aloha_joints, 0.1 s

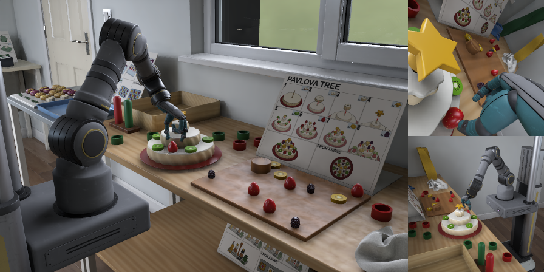R joints -12 32 28 94 -46 85 123, 436 140 101, -16 -5 -99, 33 -95 0, 24, tips 12 14 105, 12 65 105, 5 36 62. Torso joints 468. Base. Camera -300 -832 515, 63 71 -32, 75 -66 -1
[-0.217, 0.560, 0.487, 1.642, -0.795, 1.485, 2.147, 0.29, 0.012, 0.014, 0.105, 0.012, 0.065, 0.105, 0.005, 0.036, 0.062, 0.468, 0.000, 0.000, 0.000]

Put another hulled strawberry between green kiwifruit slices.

[-0.081, 0.472, 0.481, 1.737, -0.777, 1.439, 2.158, 0.35, 0.012, 0.011, 0.105, 0.012, 0.067, 0.105, 0.005, 0.036, 0.061, 0.469, 0.000, 0.000, 0.000]
